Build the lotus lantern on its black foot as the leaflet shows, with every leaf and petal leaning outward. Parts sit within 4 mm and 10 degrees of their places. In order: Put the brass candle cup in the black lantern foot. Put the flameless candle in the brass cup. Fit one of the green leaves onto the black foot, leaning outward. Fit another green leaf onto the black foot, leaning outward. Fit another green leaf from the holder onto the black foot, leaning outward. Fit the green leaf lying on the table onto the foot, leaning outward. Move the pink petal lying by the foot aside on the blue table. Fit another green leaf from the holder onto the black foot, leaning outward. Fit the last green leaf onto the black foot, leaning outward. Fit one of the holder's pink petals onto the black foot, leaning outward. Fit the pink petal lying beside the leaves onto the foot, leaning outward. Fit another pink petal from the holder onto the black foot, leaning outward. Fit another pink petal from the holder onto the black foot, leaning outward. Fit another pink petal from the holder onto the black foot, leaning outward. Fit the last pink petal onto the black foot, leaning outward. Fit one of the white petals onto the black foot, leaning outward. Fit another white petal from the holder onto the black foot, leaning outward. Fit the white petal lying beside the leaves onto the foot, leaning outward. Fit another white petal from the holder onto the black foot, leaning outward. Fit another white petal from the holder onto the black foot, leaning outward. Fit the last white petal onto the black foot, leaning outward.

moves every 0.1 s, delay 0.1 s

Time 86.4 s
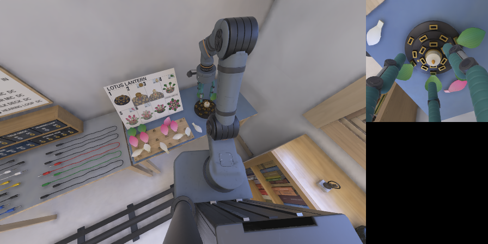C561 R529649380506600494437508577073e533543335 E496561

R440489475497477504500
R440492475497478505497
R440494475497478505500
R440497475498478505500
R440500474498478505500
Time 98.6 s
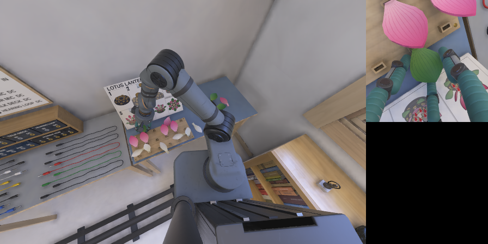C561 R435680338465594498428472436055e489560327 E496561

hold
hold
hold
hold
R500496500
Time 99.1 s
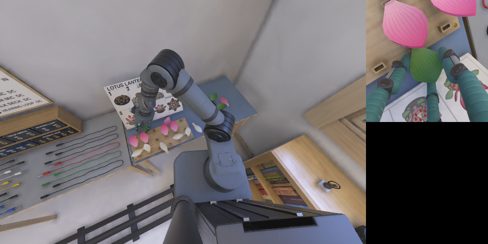C561 R435680338465594498428472436054e489560327 E496561

R500491501
R500486501
R502483502501498499500
R507482503502489497500
R513482504504478495500
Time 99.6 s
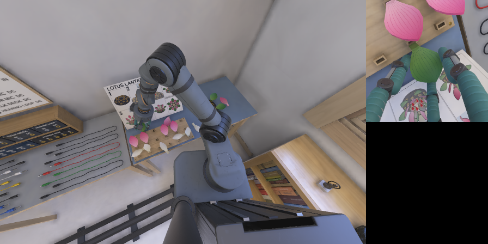C561 R436673339466594497430473434054e490555326 E496561

R525482506505467494500
R535482509505460493500
R541483511503459494500
R542487511501460494500
R541490511500462496500
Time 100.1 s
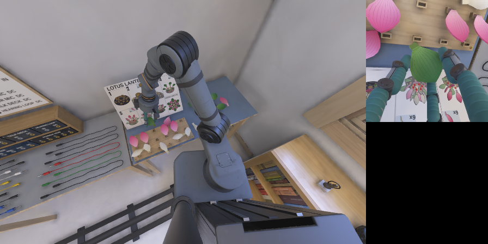C561 R454663344483597486491484402054e500549329 E496561

R540491510499464497500
R541493510498465498500
R542495510498466498500
R543496511496467499500
R544497511495468500500
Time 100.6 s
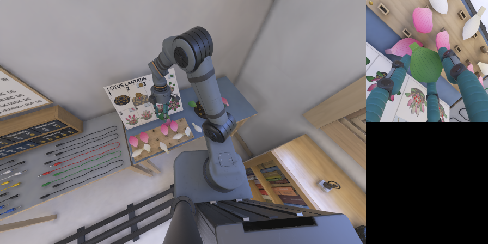C561 R474659349497597477546481413054e508549334 E496561

R546500512494469501500
R548501513494469501500
R552503513493470501500
R555506514493472502500
R558511516495480502500
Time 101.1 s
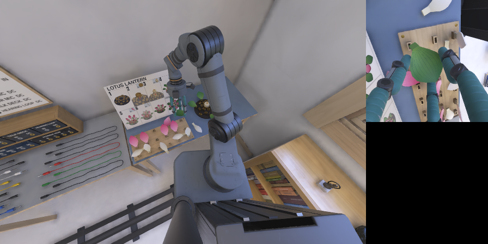C561 R504660357511594467588475460054e520552344 E496561

R559515516497488500500
R552519514
R541522511500498500500
R526522507
R513519504
